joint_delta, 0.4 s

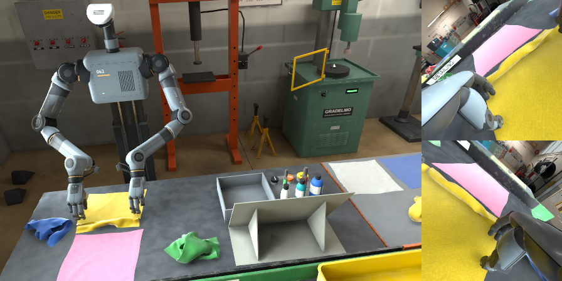R joints 12 39 -49 95 1 -54 65, 542 -195 840, 0 -1 -100, 100 -8 0, 46, tips 17 16 123, 26 78 125, 6 78 124, -13 40 67. L joints 23 22 -57 84 -2 -58 63, 558 43 841, 0 1 -100, -100 8 0, 45, tips 17 -16 123, 26 -78 124, 6 -78 124, -13 -40 67. Torso joints 799. Base. Camera 1659 220 1782, -86 14 -50, 18 98 -4

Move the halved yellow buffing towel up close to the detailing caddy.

R501494498485495510501501t500499500i500501500m500500500r500500500 L500495498484496511504501t500501501i500500500m500501501r500500500 B500500500
